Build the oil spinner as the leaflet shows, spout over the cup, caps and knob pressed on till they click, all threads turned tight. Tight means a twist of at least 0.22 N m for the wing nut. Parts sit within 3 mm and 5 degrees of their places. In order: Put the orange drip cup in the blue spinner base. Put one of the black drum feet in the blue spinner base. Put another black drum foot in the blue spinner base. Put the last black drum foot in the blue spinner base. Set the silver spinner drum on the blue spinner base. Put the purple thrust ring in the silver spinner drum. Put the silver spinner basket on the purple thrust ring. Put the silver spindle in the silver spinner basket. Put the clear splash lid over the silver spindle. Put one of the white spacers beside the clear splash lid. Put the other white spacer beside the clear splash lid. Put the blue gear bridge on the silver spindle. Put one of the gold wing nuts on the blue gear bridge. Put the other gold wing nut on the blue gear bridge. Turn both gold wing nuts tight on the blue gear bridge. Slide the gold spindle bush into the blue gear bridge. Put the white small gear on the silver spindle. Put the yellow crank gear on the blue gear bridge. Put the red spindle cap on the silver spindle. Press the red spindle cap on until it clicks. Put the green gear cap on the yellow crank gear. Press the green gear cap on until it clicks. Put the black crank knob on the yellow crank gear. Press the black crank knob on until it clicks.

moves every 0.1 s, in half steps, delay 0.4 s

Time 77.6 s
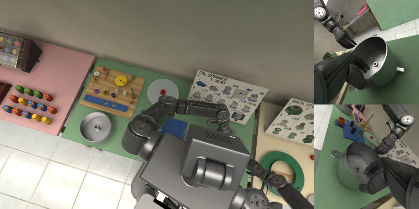C569 R633776261500600500443500582028t512519604i518560606m503560605r490560602l477562592e650675196 L603776307500600499448500585028t513481604i518440605m504441605r490440602l477438592e520720330

hold
hold
hold
L497498499
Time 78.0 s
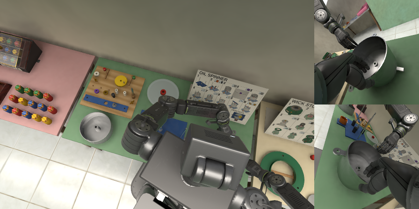C569 R633777261500600500443500582028t512519604i518560606m503560605r490560602l477562592e651675197 L603777307500600500448500585028t513481604i518440605m504441605r490440602l477438592e520720330

hold
R493494499 L496498500
L494498501
hold
hold
